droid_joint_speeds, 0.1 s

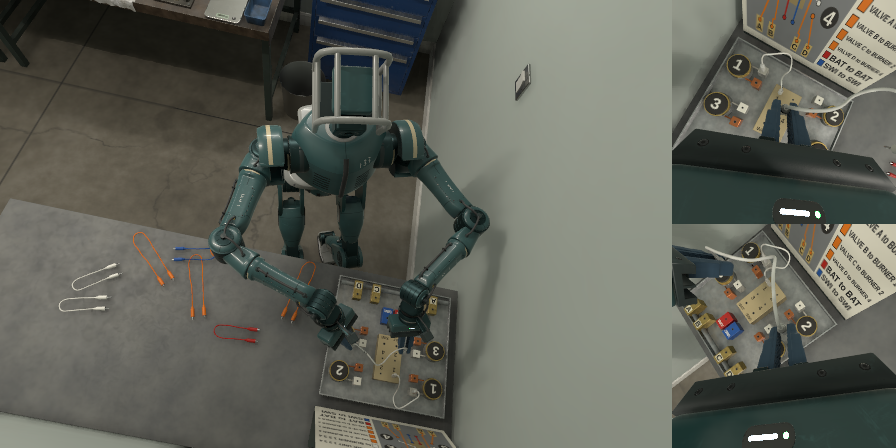R joints 94 26 -85 79 88 -63 7, 613 -37 1025, 39 42 -82, 73 -68 0, 11. L joints 92 28 -87 82 63 -72 55, 646 125 996, 58 -2 -82, -4 -100 0, 11. Torso joints 361. Base. Camera 752 -243 2203, -39 17 -91, 14 98 12

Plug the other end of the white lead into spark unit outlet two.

[-0.01, -0.01, 0.00, -0.02, 0.01, 0.00, -0.01, 1.00, 0.00, -0.01, 0.00, -0.02, 0.00, 0.01, -0.01, 1.00, 0.000, 0.027, 0.073, 0.00]
